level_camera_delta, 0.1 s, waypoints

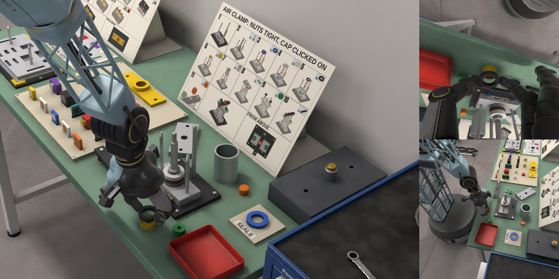R -99 937 1001, 15 97 19, -79 0 61, 39, tips 0 -32 176, 30 101 173, 0 30 178, -30 101 173. Base. Camera 981, 2 60 80, 100 -4 0

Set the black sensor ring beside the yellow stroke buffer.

R499515500500500500486t500503500i500502499m500495499r500502499 B500500500
